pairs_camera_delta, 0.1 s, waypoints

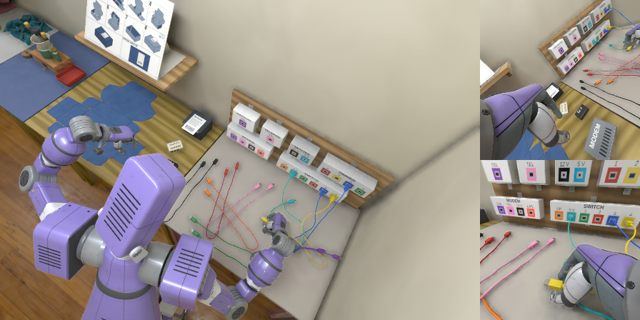R 123 279 1286, -49 16 86, 59 -66 46, 16, tips 15 25 124, 15 69 125, 6 43 74, -10 40 66. L -449 -47 1124, -9 50 86, -77 51 -38, 15, tips 15 -25 124, 15 -68 125, 6 -43 75, -10 -40 67. Base. Camera 1251, 10 -50 -86

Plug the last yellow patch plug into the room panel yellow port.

R: position x=+0 y=+0 z=+1 grip=-1 thumb thumb_x=+0 thumb_y=-1 thumb_z=+0 index index_x=+0 index_y=+1 index_z=+0 middle middle_x=+0 middle_y=+1 middle_z=+0 ring ring_x=+0 ring_y=+0 ring_z=-1 | L: position x=+0 y=+0 z=+0 rotation rx=+0.1 ry=+0.1 rz=-0.2 grip=+1 thumb thumb_x=+0 thumb_y=+1 thumb_z=+0 index index_x=+1 index_y=+0 index_z=+0 middle middle_x=+0 middle_y=+0 middle_z=+0 ring ring_x=+0 ring_y=-1 ring_z=-1 | base forward=+0 left=+0 turn_left=+0.0
